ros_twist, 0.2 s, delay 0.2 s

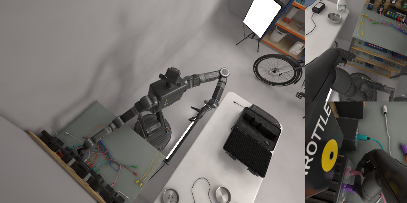R 30 -869 35, 48 -41 -77, -87 -21 -44, 0, tips 13 39 105, 18 60 107, 7 45 62, -10 42 56, -22 42 51. L 234 135 258, -63 -41 -66, -71 65 26, 96, tips 15 12 123, 21 -106 124, 4 -106 125, -13 -107 122, -28 -104 102. Base. Camera 539 -696 1720, -35 35 -87, 53 84 13

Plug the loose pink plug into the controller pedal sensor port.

right_twist: {linear: {x: 0.001, y: 0.000, z: 0.003}, angular: {x: 0.00, y: 0.00, z: 0.00}}
right_gripper: {position: 0.000}
right_thumb: {thumb_x: -0.003, thumb_y: 0.009, thumb_z: -0.005}
right_index: {index_x: 0.000, index_y: 0.000, index_z: 0.000}
right_middle: {middle_x: 0.000, middle_y: 0.000, middle_z: 0.000}
right_ring: {ring_x: 0.000, ring_y: 0.000, ring_z: 0.000}
right_little: {little_x: 0.000, little_y: 0.000, little_z: 0.000}
left_twist: {linear: {x: 0.000, y: 0.002, z: 0.000}, angular: {x: 0.00, y: 0.00, z: 0.00}}
left_gripper: {position: 0.096}
left_thumb: {thumb_x: 0.000, thumb_y: 0.000, thumb_z: 0.000}
left_index: {index_x: 0.000, index_y: 0.000, index_z: 0.000}
left_middle: {middle_x: 0.000, middle_y: 0.000, middle_z: 0.000}
left_ring: {ring_x: 0.000, ring_y: 0.000, ring_z: 0.000}
left_little: {little_x: 0.000, little_y: 0.000, little_z: 0.000}
cmd_vel: {linear: {x: 0.000, y: 0.000}, angular: {z: 0.00}}
